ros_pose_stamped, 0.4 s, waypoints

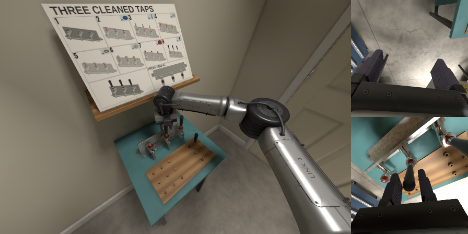R 618 -106 990, 6 2 -100, -10 -99 -3, 34. L 356 353 1175, 0 0 -100, 0 -100 0, 94. Base. Head -19 44. Camera 238 -27 1424, 68 -23 -69, -32 -95 0
right_pose: {position: {x: 0.6184, y: -0.1058, z: 0.9900}, orientation: {x: -0.998, y: 0.053, z: -0.030, w: 0.013}}
right_gripper: {position: 0.0336}
left_pose: {position: {x: 0.3564, y: 0.3531, z: 1.1749}, orientation: {x: -1.000, y: -0.001, z: 0.000, w: 0.000}}
left_gripper: {position: 0.0940}
base: {forward: 0.0000, left: 0.0000, turn_left: 0.000}
head: {pan: -0.329, tilt: 0.767}

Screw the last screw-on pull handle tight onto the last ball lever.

right_pose: {position: {x: 0.6083, y: -0.1088, z: 1.0221}, orientation: {x: -0.997, y: -0.067, z: -0.033, w: 0.009}}
left_pose: {position: {x: 0.3565, y: 0.3531, z: 1.1749}, orientation: {x: -1.000, y: -0.001, z: 0.000, w: 0.000}}
base: {forward: 0.0000, left: 0.0001, turn_left: 0.000}
